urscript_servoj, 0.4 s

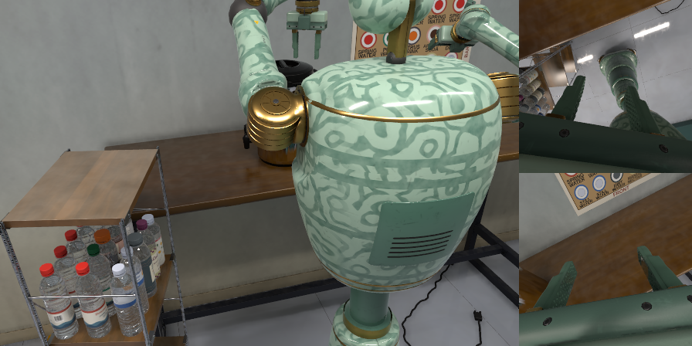R joints 65 70 -41 112 74 -88 -107, 535 -427 1520, 85 -16 -50, -21 -98 -5, 81. L joints 122 6 -104 57 -101 124 -21, 488 50 1537, -1 0 -100, -46 -89 0, 52. Torso joints 643. Base. Camera -783 393 1839, 87 -13 -47, -16 -99 -3
servoj([1.1351, 1.2269, -0.7072, 1.9512, 1.2978, -1.5292, -1.8615]) # right
rq_move(68) # right
servoj([2.1255, 0.1108, -1.8100, 0.9985, -1.7684, 2.1624, -0.3706]) # left
rq_move(134) # left
set_torso([0.643])
set_base([0.000, 0.000, 0.0000])

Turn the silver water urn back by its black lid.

servoj([1.1349, 1.2306, -0.7064, 1.9556, 1.3000, -1.5300, -1.8592]) # right
servoj([2.1273, 0.1141, -1.8081, 1.0063, -1.7678, 2.1623, -0.3656]) # left
